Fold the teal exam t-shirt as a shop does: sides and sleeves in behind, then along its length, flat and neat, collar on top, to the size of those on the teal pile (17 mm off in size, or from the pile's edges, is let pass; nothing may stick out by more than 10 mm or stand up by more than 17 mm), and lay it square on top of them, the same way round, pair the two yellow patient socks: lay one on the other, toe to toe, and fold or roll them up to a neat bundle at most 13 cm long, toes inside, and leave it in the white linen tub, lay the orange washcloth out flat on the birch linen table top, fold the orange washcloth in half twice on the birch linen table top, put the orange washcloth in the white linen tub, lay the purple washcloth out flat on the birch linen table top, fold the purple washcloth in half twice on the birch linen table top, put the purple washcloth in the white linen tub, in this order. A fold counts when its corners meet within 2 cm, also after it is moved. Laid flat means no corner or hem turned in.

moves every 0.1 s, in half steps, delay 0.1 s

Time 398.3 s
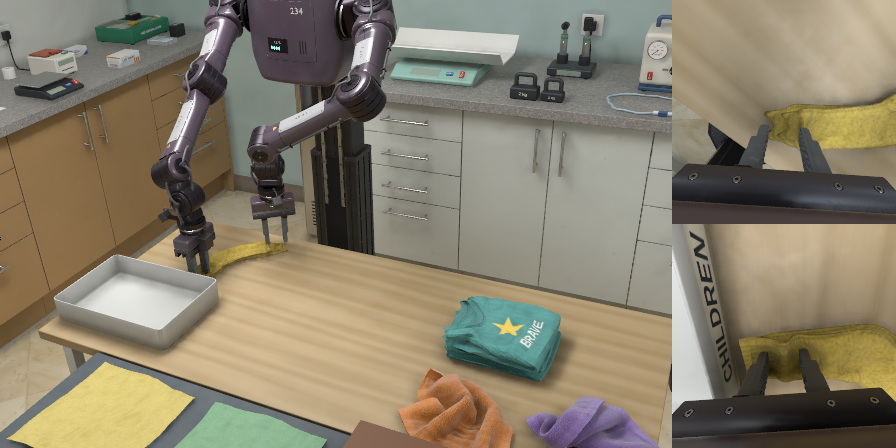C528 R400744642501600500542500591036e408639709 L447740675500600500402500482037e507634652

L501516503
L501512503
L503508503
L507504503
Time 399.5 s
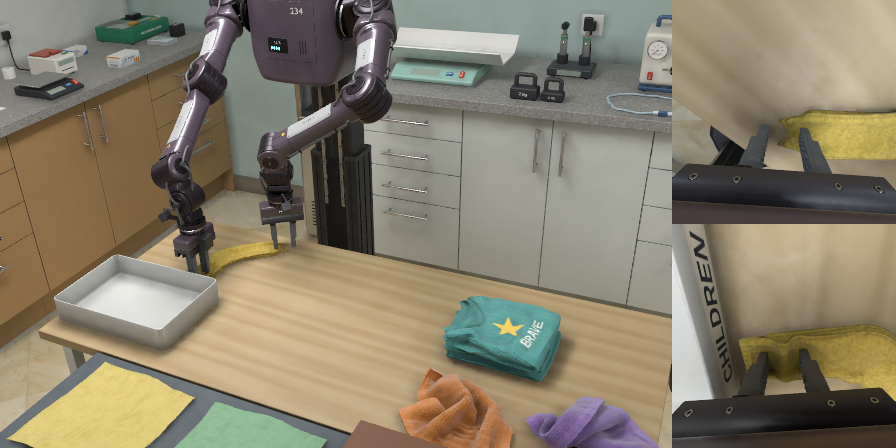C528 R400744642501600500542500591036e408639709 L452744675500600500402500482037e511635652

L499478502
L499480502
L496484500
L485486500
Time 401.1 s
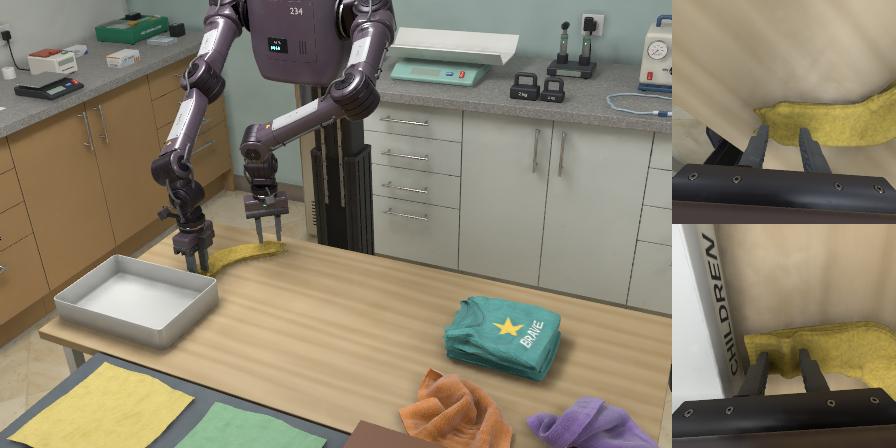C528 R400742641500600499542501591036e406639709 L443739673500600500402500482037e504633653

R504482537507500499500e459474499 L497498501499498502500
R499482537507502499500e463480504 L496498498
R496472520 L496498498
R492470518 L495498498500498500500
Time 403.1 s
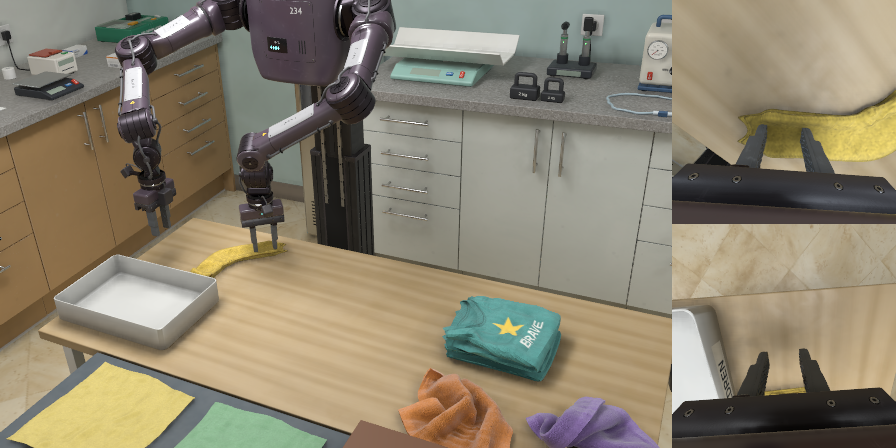C528 R373726670500600500544500590036e359626736 L439744671500600500403500478041e501636654

hold
hold
R503498499 L504498502
hold
hold
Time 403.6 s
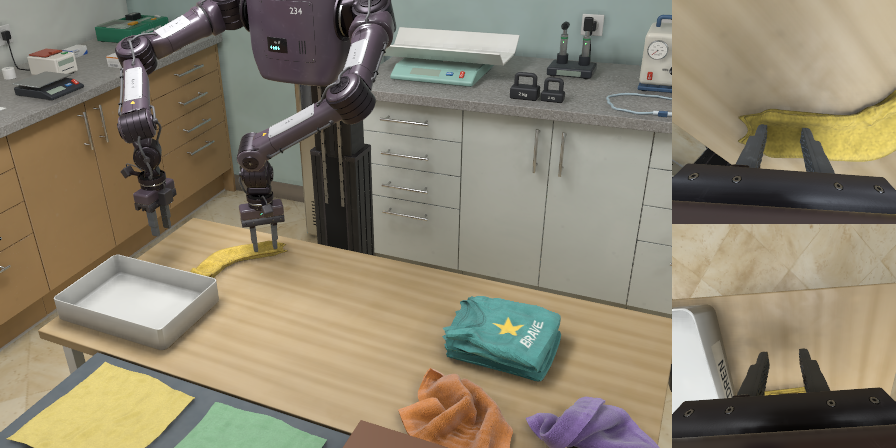C528 R373726670500600500544500590036e359626736 L440743671500600500403500478041e501636654

hold
L502500501
L502502501
hold
L504502502
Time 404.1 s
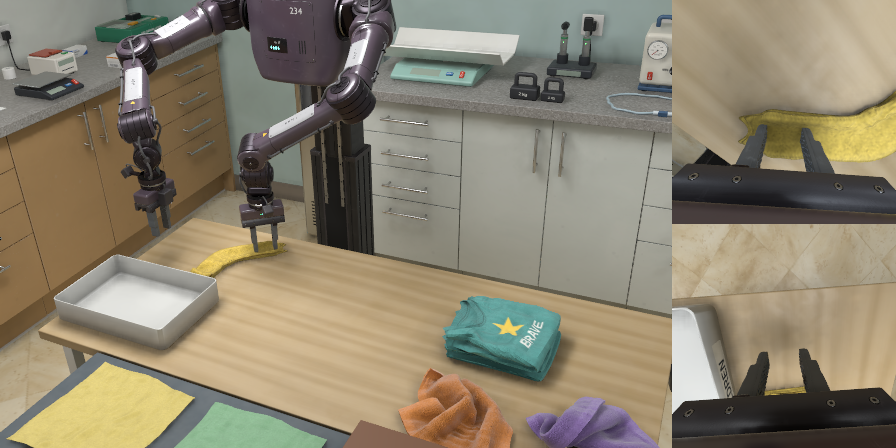C528 R373726669500600500544500590036e359626736 L440744671500600500403500478041e501636654

hold
L502502501
hold
hold
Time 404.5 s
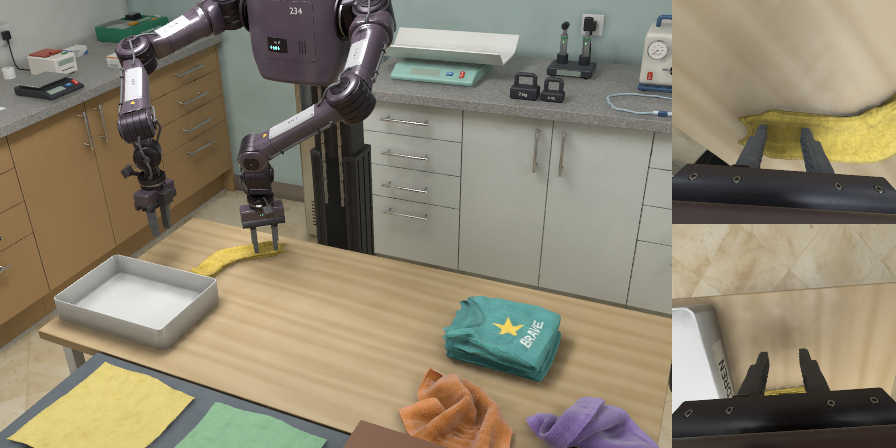C528 R373726669500600500544500590036e359626736 L440744671500600500403500478041e501636655

L502502501
hold
L502502501
L502502501
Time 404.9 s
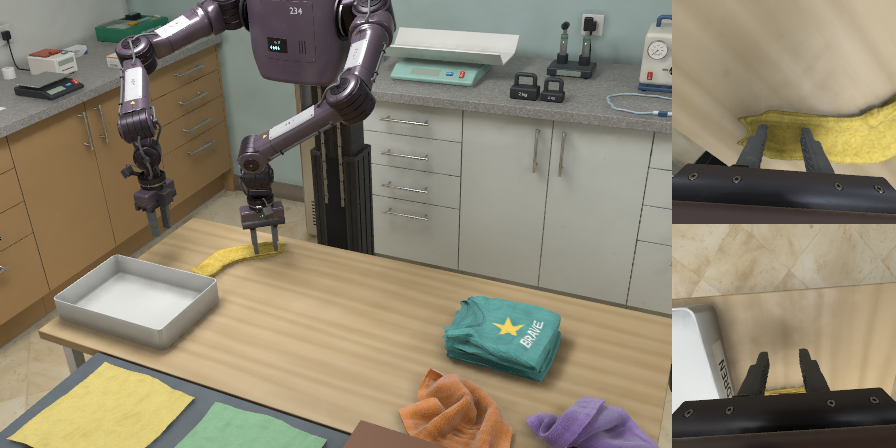C528 R373726670500600500544500590036e359626736 L440745671500600500403500478041e501636655

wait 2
L500502500500500500495
L497502501
L496502500
L494502499
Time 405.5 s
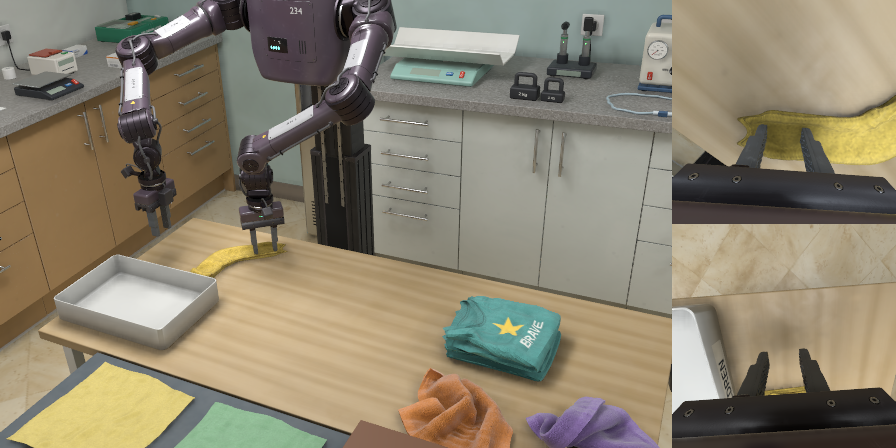C528 R373726670500600500544500590036e359626736 L439745671500600500403500478041e501637655

L494502499
L494502499500500500495
L494502499
L495504498499500502495
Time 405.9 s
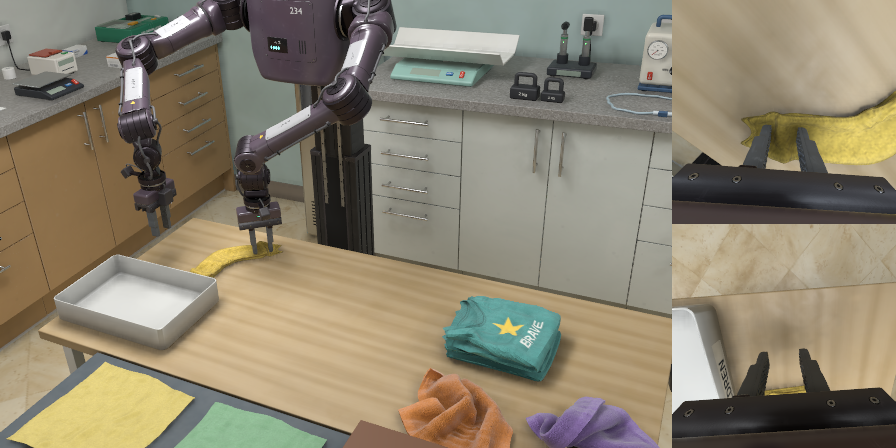C528 R373726670500600500544500590036e359626736 L437745671500600500403500478031e499637655

L495504498
L494502499500500500495
hold
L498504499500500500495
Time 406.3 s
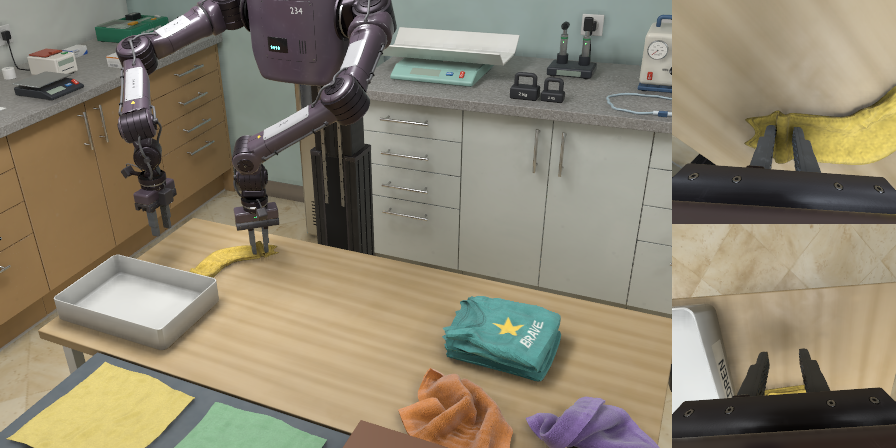C528 R373725670500600500544500590036e359626736 L436745670500600500403500478021e498637656

hold
L504504502500500500495
hold
L504502502500498500497
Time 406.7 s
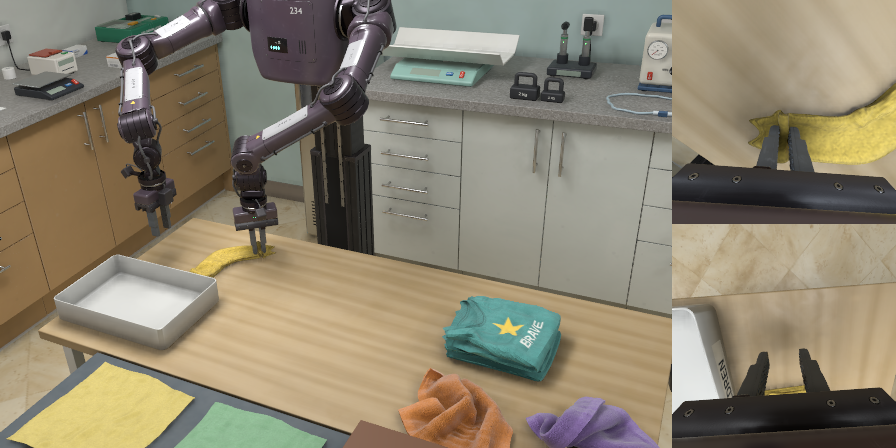C528 R373726670500600500544500590036e359626736 L435745670500600500402500478012e497637656

hold
L504504502500500500497
hold
hold
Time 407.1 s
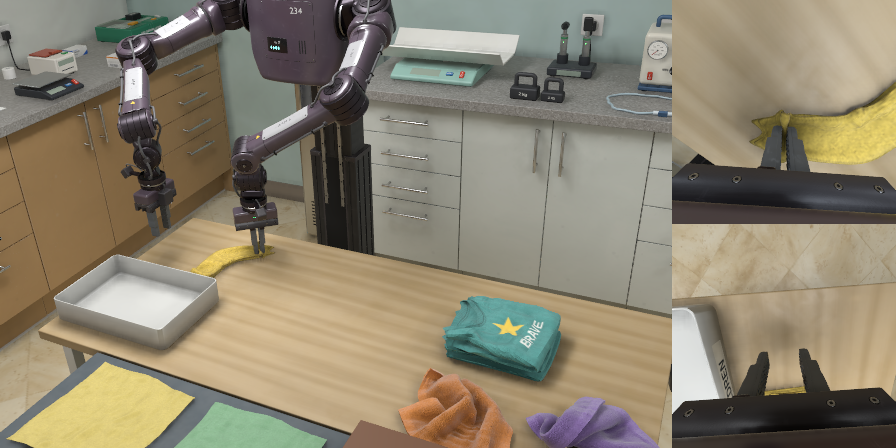C528 R373726670500600500544500590036e359626736 L435745670500600500403500477006e498637656

L502492501
L503486499500498500500
L499480497500496500500
L498476499500496500500
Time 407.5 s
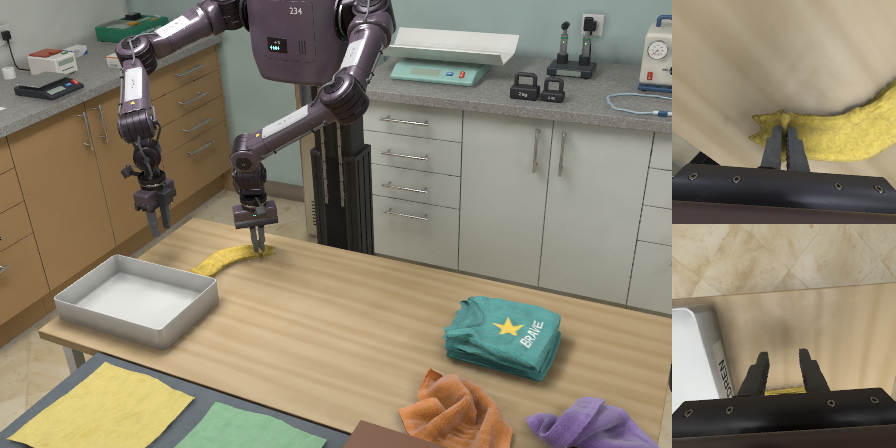C528 R373726669500600500544500590036e359626736 L435743670500600500403500477006e498636656

L496472498500496500500
L493472497500494500500
L489470495500492500500
L487470494500490500500
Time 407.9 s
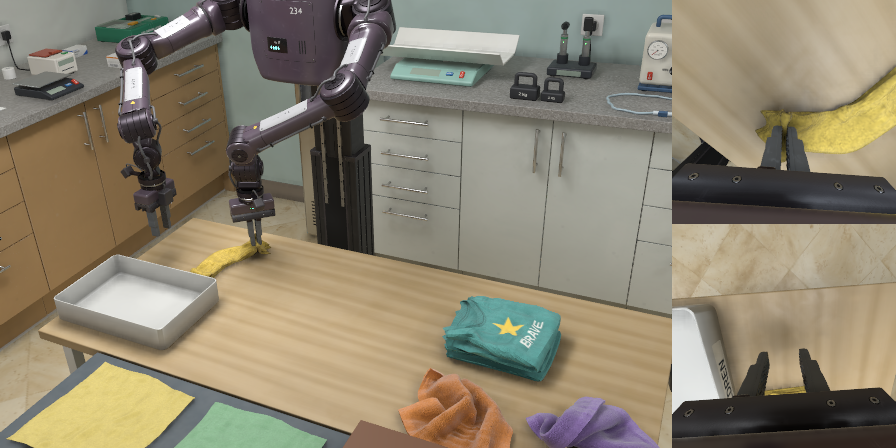C528 R373725670500600500544500590036e359626736 L434737669500600500404500473006e498634655

L484472491500488500500
L479472489500486500500
L477474488500484500500
L475476487500480500500
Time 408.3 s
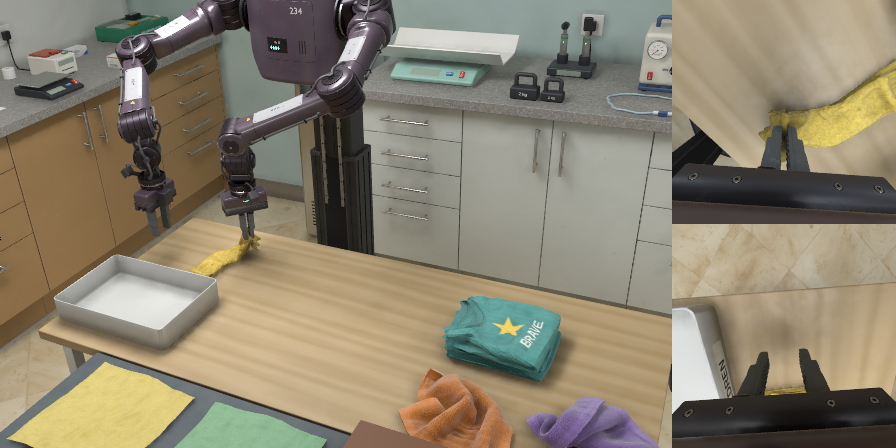C528 R373726669500600500544500590036e359626736 L429731667500600500407500464006e496632655

L473482486500480500500
L470488485500480500500
L468494484500478500500
L470498485499478502500
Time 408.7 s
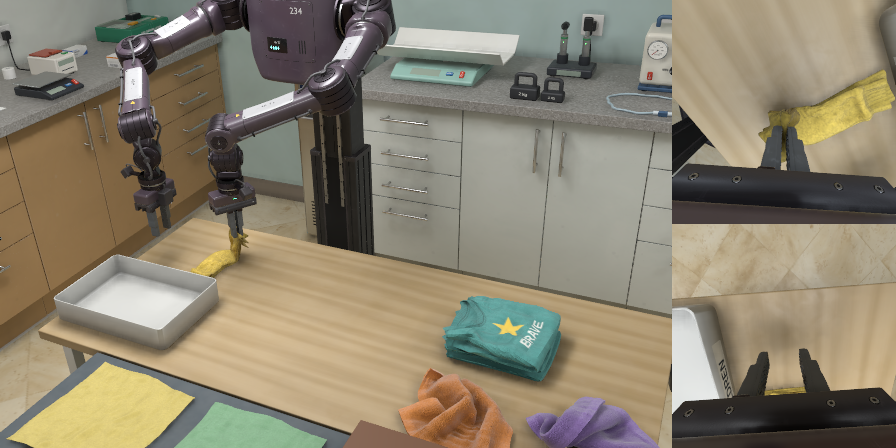C528 R373726669500600500544500590036e359626736 L422728663500600500413500450006e491631656

L471502485499480502500
L471506485499480502500
L475514487500482500500
L479520489498484499500
